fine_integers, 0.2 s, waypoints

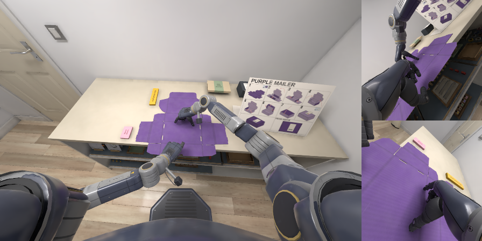R 548 -22 12, 1 1 -100, 20 98 1, 73, tips 15 -13 123, 15 106 123, 6 44 75, -10 40 66, -21 39 60. L 347 9 23, 29 -18 -94, -80 50 -34, 18, tips 17 -24 106, 17 -70 108, 6 -44 75, -10 -40 66, -22 -40 59. Base. Head 0 54. Camera 100 0 654, 59 0 -81, 0 -100 0
54791,-2156,1205,3209,31178,118,7291,1509,-1330,12262,1539,10552,12347,605,4369,7452,-990,4037,6622,-2116,3887,5962,34691,912,2281,-14238,25637,-4504,1793,1667,-2403,10613,1693,-7033,10759,605,-4359,7450,-980,-4034,6601,-2154,-3959,5939,0,0,0,3,9406

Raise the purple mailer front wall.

54614,-2400,-686,3253,31277,21,5727,1616,1162,12760,1439,9152,12747,585,4326,7489,-996,4055,6611,-2079,3822,6021,34848,916,2196,-14262,25668,-4488,1757,1743,-2417,10611,1680,-6982,10784,652,-4361,7439,-1068,-3993,6620,-2119,-3976,5972,4,0,0,12,9385
